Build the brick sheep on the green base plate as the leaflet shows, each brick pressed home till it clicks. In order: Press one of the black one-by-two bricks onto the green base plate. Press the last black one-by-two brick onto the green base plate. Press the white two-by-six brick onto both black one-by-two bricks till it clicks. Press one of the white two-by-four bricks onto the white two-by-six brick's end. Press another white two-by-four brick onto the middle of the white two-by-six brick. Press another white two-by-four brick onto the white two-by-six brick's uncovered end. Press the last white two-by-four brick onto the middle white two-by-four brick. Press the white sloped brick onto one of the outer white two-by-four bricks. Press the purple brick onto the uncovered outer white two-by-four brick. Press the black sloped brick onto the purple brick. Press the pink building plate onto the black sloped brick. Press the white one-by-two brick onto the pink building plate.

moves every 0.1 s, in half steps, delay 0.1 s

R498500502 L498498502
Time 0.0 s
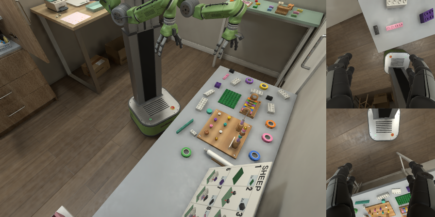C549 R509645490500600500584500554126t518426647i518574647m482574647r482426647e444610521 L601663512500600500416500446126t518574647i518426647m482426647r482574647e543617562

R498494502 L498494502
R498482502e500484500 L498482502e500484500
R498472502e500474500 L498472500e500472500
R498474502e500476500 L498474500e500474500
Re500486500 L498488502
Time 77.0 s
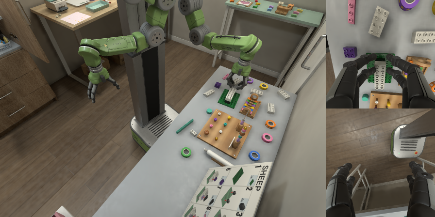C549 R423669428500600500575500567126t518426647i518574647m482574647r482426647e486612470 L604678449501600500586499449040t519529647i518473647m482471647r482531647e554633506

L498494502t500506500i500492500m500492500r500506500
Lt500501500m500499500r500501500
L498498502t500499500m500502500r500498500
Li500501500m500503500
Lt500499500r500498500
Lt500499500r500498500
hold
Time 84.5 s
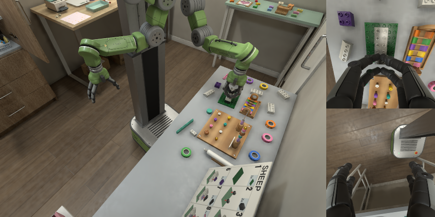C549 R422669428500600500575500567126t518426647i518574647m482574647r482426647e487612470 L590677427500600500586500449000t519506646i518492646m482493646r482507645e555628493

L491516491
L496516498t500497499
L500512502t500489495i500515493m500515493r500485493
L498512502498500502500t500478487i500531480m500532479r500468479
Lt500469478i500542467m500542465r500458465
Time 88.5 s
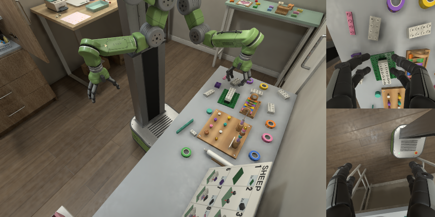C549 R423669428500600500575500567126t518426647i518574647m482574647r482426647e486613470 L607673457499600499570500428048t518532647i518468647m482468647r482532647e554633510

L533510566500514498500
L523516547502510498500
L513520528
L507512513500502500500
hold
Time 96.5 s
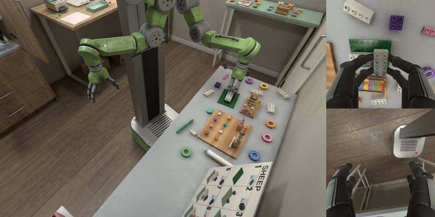C549 R422669428500600500575500567126t518426647i518574647m482574647r482426647e486613470 L600679444501600500551500586024t518520645i518480645m482479645r482520645e554627504

hold
L500526502
L500518502
L498510502
L498504502
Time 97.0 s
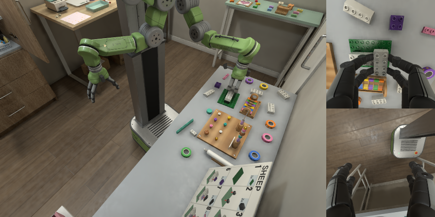C549 R422670428500600500575500567126t518426647i518574647m482574647r482426647e486613470 L600679444501600500551500586024t518520645i518480645m482479645r482520645e554627504

L498498502
L498494502
L498490502
L498490502
hold
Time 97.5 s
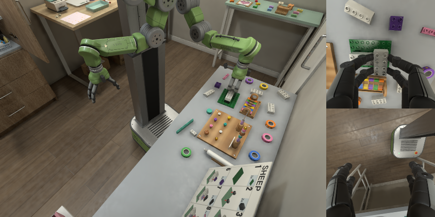C549 R423669428500600500575500567126t518426647i518574647m482574647r482426647e486613470 L600678444500600500551500586024t518520645i518480645m482479645r482520645e554627505

L500498502
hold
hold
hold
L498504502t500483494i500524490m500524490r500476490
L498508502t500501500i500501500m500501500r500499500
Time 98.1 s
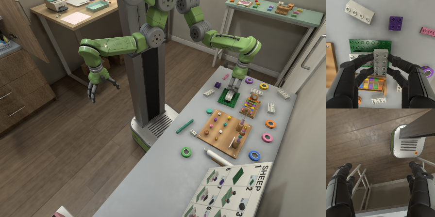C549 R423669428500600500575500567126t518426647i518574647m482574647r482426647e486613470 L600678444500600500551499586025t518520645i518480645m482479645r482520645e554627505

L498508502i500499500m500499500r500501500
Lt500501500i500499500m500499500r500501500
Lt500501500i500499500m500499500r500501500
L500500502t500502500i500498500m500498500r500501500
Lt500510500i500490500m500491500r500510500
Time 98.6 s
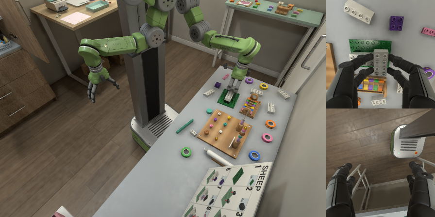C549 R423669428500600500575500567126t518426647i518574647m482574647r482426647e486613470 L600679444500600500551500586031t518524646i518477646m482476646r482523646e554627505

L500496502t500515500i500482500m500485500r500516500
L498494502t500518501i500476500m500482501r500519501
L498488502t500516500i500481500m500483500r500517500
L500472500t500510500i500490500m500489500r500511500
L502458500500506500500i500497500m500494500
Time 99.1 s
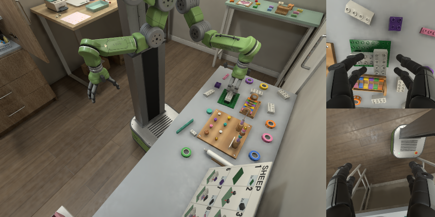C549 R423669428500600500575500567126t518426647i518574647m482574647r482426647e486613470 L600677444500600500551500586077t518545646i518453646m482456646r482544647e554627505

L516458502500526500500
L530468501500548500500
L540478498500560500500
L545486497500566500500
L555490498500568500500
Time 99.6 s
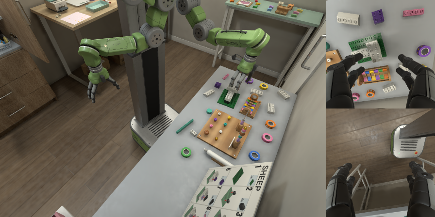C549 R422669428500600500575500567126t518426647i518574647m482574647r482426647e486613470 L609668444500600500583500556080t518548646i518451646m482452647r482547646e560624500

L561494499500566500500
L564504499500566500500
L564512499500568498500
L560518501498568498500
L556520500498566498500
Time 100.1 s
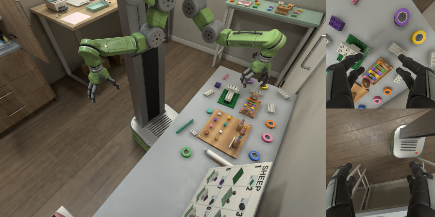C549 R423669428500600500575500567126t518426647i518574647m482574647r482426647e486613470 L626670443499600500600501495080t518548646i518452646m482452647r482547646e571623494

L548520499500558498500
L538520500500550498500
L524522501498538498500
L514524502498524498500
L506514501500512498500
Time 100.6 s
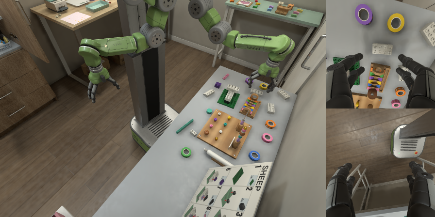C549 R423669428500600500575500567126t518426647i518574647m482574647r482426647e486613470 L636677443500600500589500454080t518548646i518451646m482452647r482547646e577622492

L500504500
hold
hold
hold
L498514502t500498500i500502500m500502500r500499500
L498530502
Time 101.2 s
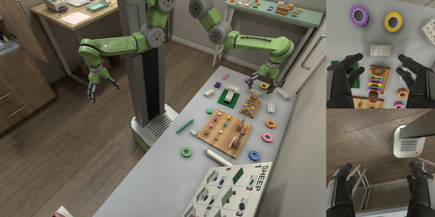C549 R423669428500600500575500567126t518426647i518574647m482574647r482426647e486613470 L637678442500600500588500453080t518548646i518452646m482452647r482547646e577622491

L498540502
L500542500498500500500r500499500
L500536502
L498522502
L498510502
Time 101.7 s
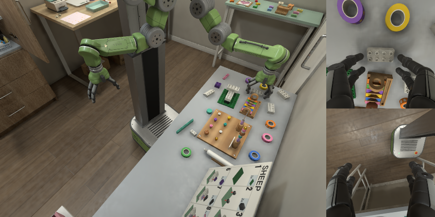C549 R423669428500600500575500567126t518426647i518574647m482574647r482426647e486613470 L637689442500600500588500453077t518546646i518453646m482454647r482546646e577624492

hold
hold
hold
L498500500t500495500i500506500m500506500r500494500
Lt500489500i500512500m500511500r500489500
Lt500495500i500508500m500507500r500492500
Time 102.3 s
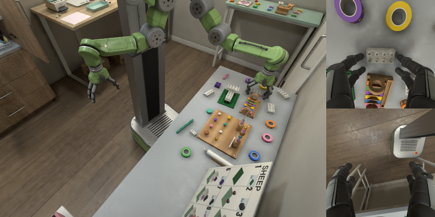C549 R423669428500600500575500567126t518426647i518574647m482574647r482426647e486613470 L637689442500600500588500453071t518543646i518456646m482457647r482544646e577624492

L498500502t500484498i500524496m500524496r500476496
L498502502t500501500i500500501m500503500r500497500
Lt500491499i500512498m500510498r500490498
Lt500479496i500529493m500519494r500481494
Lt500475494i500534490m500526491r500474491
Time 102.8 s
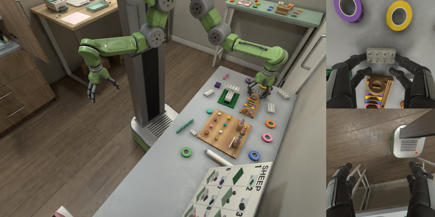C549 R423669428500600500575500567126t518426647i518574647m482574647r482426647e486613470 L637690442500600500588500453058t518538646i518463646m482477644r482523644e577624492

Lt500481496i500525494m500512497r500488497
L498496502t500487498i500518497m500494503r500506503
L498484502t500491499i500513498m500484506r500516506
L500470500t500494500i500509499m500484505r500516505
L500456500t500496500i500507500m500487503r500513503
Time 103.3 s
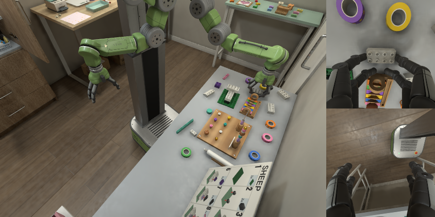C549 R423669428500600500575500567126t518426647i518574647m482574647r482426647e486613470 L637687442500600500588500453059t518538647i518463646m482478645r482522645e577624492

L498450502t500496500i500504500m500490502r500510502
L498468502t500497500i500503500m500493501r500507501
Lt500498499m500495500r500505500
L500498500t500496499i500506499m500500499r500500499
Lt500492498i500511498m500506498r500494498
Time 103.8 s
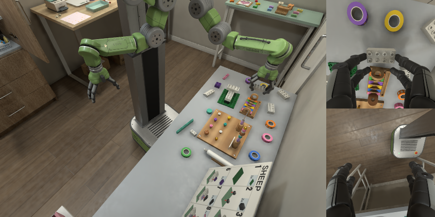C549 R423669428500600500575500567126t518426647i518574647m482574647r482426647e486613470 L637680442500600500588500453061t518539647i518462647m482468646r482532646e577623492

L496494502t500485497i500521495m500516496r500484496
L486478500t500474494i500536489m500529490r500471490
L474462495t500464488i500549479m500537482r500463482
L451454491m500527486r500473486e476506499
L427456486502502500500t500459485i500554475m500519491r500481491e466510502
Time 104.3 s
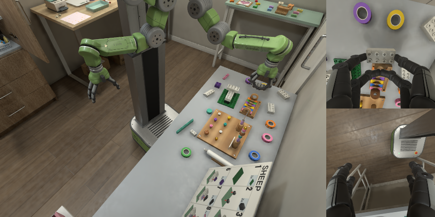C549 R423669428500600500575500567126t518426647i518574647m482574647r482426647e486613470 L631673441500600499588499453057t518536646i518463646m482495637r482505637e574623492

L412468480e457510503
L404480475500502502500
L400492477500504502500
L400498479502504502500m500519488r500481488
L410502480502504502500
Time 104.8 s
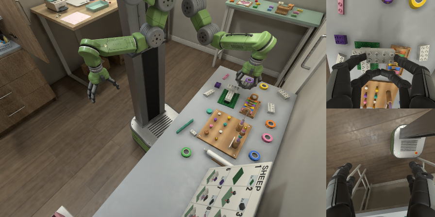C549 R422669428500600500575500567126t518426647i518574647m482574647r482426647e486613470 L608668436501600500587499451056t518535646i518463646m482495639r482505639e563626494

L425504484
L449512488500502502500
L470518495
L486514500
L496504502
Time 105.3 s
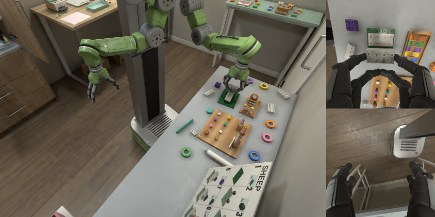C549 R422669428500600500575500567126t518426647i518574647m482574647r482426647e486613470 L593671432500600501586500449056t518535646i518463646m482495639r482505639e555628497

hold
hold
hold
L500508500
L500516498
L500518502498498500500
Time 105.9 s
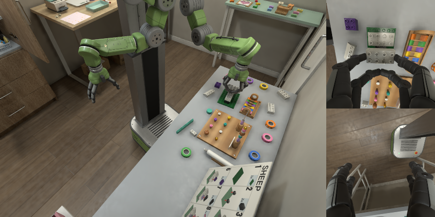C549 R422669428500600500575500567126t518426647i518574647m482574647r482426647e486613470 L593673432500600501586500449056t518535646i518463646m482495639r482505639e555628496

L502516504
L501514506
L500510504
hold
L500500502
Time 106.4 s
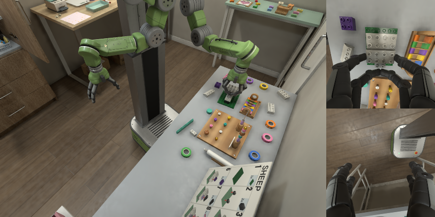C549 R423669428500600500575500567126t518426647i518574647m482574647r482426647e486613470 L593677433500600500586500450056t518535646i518463646m482495639r482505639e555630498

L500498502
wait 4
L500500502
L500502504500502500500
L498504504
hold
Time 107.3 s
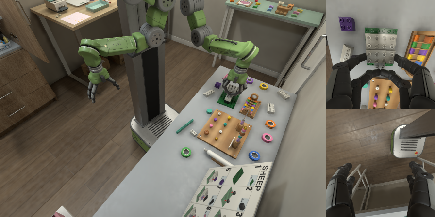C549 R423669428500600500575500567126t518426647i518574647m482574647r482426647e486613470 L594677433500600500586500449056t518535646i518463646m482495639r482505639e555630498

L498502502
L500502502
L500504502
L498508502
L498512502
L498516500500500502500t501461485i499555475
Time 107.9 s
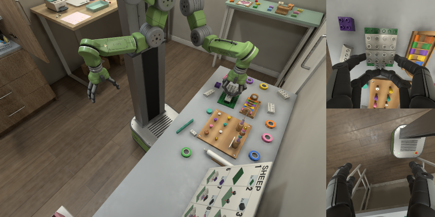C549 R422669428500600500575500567126t518426647i518574647m482574647r482426647e486613470 L593678433500600500586500449056t518535646i518463646m482495639r482505639e555630498

L498518500i499555475
L498518502498500502500i499555475
L498522500i499555475
L498526500498500504500
hold
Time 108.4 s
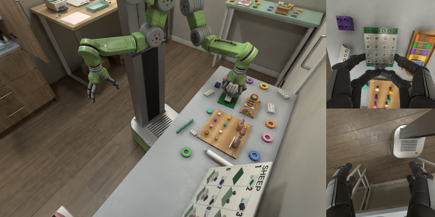C549 R422669428500600500575500567126t518426647i518574647m482574647r482426647e486613470 L594679433500600499586499449056t519534646i518462646m482495639r482505639e555630498

hold
L498516502500498502500
L498508504502498502500
L498502504
L498496504500500500500
